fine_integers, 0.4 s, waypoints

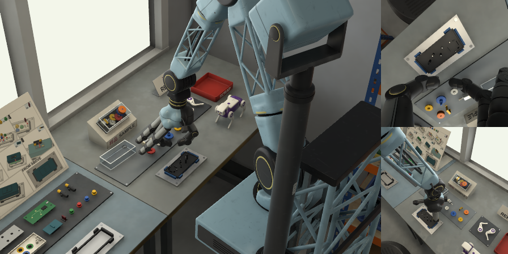R 573 -101 863, 3 6 -100, 54 84 7, 18, tips 0 -22 158, 30 122 159, 0 19 160, -30 122 159. Camera -540 1043 2237, 52 -57 -63, -73 -68 1
57288,-10053,86298,8880,29993,1022,1773,0,-2199,15838,3034,12208,15939,0,1903,16008,-3034,12208,15940

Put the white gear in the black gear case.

61231,-10305,86417,17466,25923,491,1557,0,-2294,15776,3034,12498,15648,0,1753,16007,-3034,12497,15649
